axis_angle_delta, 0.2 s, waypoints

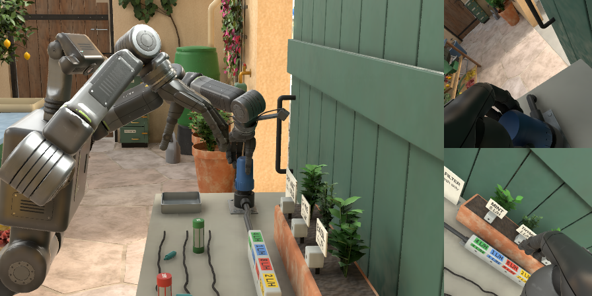R 395 -333 295, 0 0 -100, 100 0 0, 96, tips 15 -12 123, 21 106 124, 4 106 125, -13 107 122, -28 104 102. L 557 112 124, -1 0 -100, 6 -100 0, 40, tips 17 -19 124, 21 -74 125, 4 -74 125, -13 -68 121, -27 -70 109. Base. Camera 369 -1432 548, 8 97 -23, 100 -8 0

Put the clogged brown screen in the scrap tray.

right position: 0.0 0.0 0.0
left position: 0.0 0.0 0.4; rotation: 0.01 -0.01 1.00 4.5; gripper: 2.5; thumb: 0.1 -2.1 -0.5; index: -0.1 1.2 -0.2; middle: 0.1 0.9 -0.3; ring: 0.0 0.0 0.0; little: 0.0 0.0 0.0
base: 0.0 0.0 0.0
